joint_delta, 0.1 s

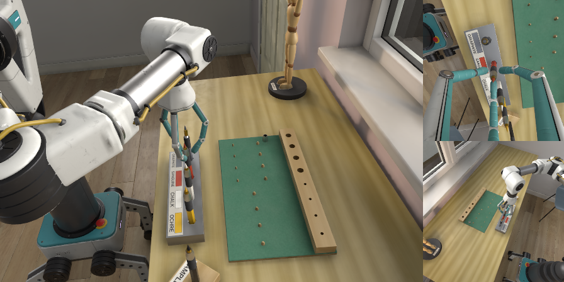R joints 90 61 -81 113 -92 94 -83, 465 -233 866, 0 0 -100, 69 -72 0, 26, tips 0 -20 200, 17 10 200, -17 10 199. Torso joints 266. Base. Camera 499 -843 1411, 4 76 -65, 99 -12 -8

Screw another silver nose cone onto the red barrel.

R497501504501499500105496t500504499i496497499m503498499
